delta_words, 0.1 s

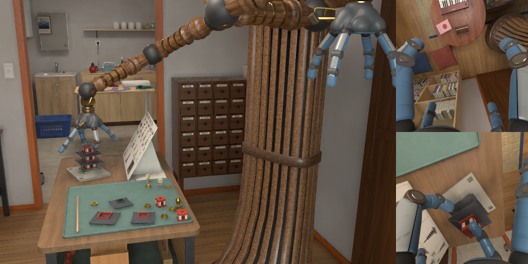R -528 560 1842, -5 100 6, -67 -8 74, 49, tips 0 -34 164, 143 0 160, 0 34 164, -146 0 158. L 393 114 1006, 0 100 0, -72 0 70, 195, tips 0 110 179, 110 0 179, 0 -110 179, -110 0 179. Base. Camera 721, 0 25 97, 100 -1 0

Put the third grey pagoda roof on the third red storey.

R right 19 down 9 near 50 ccw 5 open 1t500499500i504500496m500500500r500500500 L right 0 tipaway 0 B500500500
